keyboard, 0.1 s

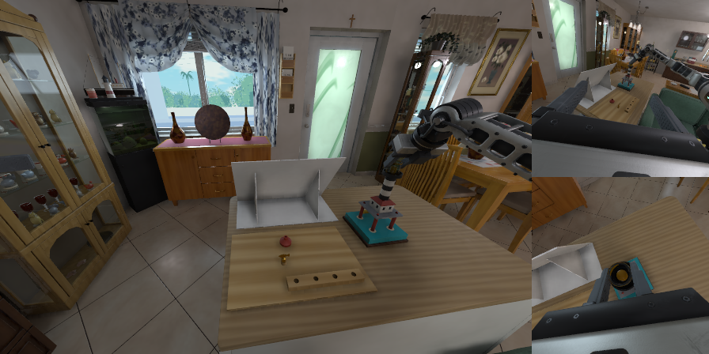R 412 217 524, 5 79 62, 100 0 -9, 35. L -308 96 178, 82 7 57, 56 5 -82, 110. Base. Camera 494, 0 45 89, 100 0 0

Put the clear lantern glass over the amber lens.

R> f3 s1 x9
